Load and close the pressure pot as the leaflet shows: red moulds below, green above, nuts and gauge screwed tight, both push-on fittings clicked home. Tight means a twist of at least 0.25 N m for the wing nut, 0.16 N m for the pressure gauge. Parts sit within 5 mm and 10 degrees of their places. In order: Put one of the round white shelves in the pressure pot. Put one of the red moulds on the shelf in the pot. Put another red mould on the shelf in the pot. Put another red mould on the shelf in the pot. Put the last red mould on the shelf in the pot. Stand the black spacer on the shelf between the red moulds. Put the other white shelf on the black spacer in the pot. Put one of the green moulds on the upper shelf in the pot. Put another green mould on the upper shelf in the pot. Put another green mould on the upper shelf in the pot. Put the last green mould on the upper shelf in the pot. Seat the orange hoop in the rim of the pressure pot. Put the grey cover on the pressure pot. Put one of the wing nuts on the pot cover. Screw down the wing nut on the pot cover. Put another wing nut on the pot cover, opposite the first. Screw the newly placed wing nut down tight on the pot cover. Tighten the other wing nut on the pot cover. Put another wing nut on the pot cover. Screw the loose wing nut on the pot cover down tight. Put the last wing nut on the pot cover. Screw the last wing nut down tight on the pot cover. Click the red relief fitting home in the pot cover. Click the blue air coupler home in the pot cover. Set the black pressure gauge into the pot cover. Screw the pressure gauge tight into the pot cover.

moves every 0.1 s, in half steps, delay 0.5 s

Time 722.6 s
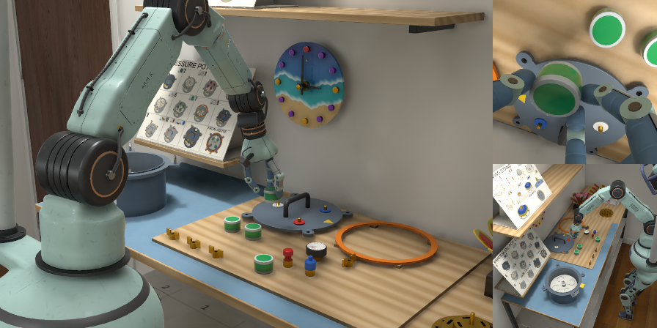C517 R509635621521598505445508583034t500453646i512507648m489507648e462519559

R413482561501508502500
R413482561501508502500
R413482558500506500500
R410482560500506500500
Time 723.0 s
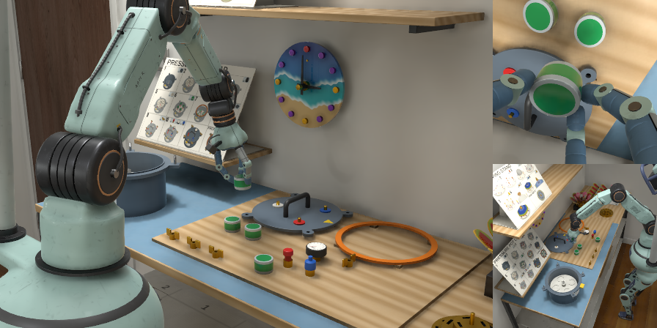C517 R490631634521598503451508587034t500453646i512507648m489507648e453519565

R413486561500506500500
R418490558502506499500
R424496552503506501500
R447504537501504502500
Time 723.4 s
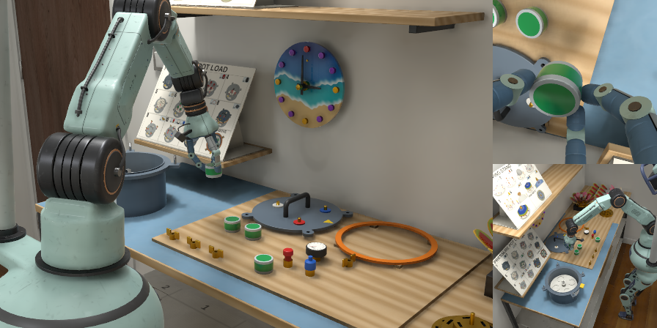C517 R471627648521598502456508589034t500453646i512507648m489507648e444523571

R471508521
R489506509
hold
hold
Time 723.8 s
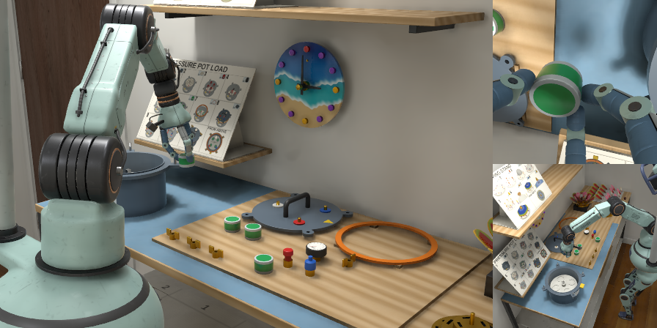C517 R452624661522598501460508591034t500453646i512507648m489507648e434531579

hold
R500500500
B500504500
B500511500
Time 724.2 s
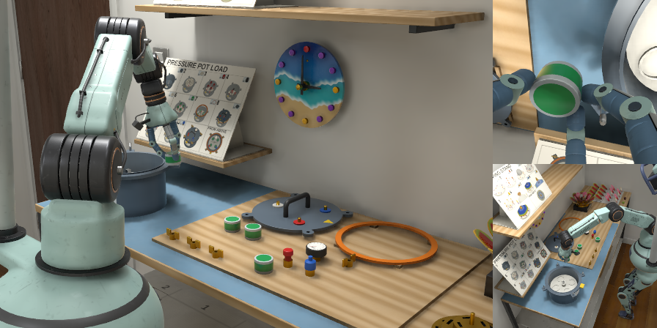C517 R444625666522598501462508592034t500453646i512507648m489507648e430537583

B500518500
B500524500
B500529500
B500532500
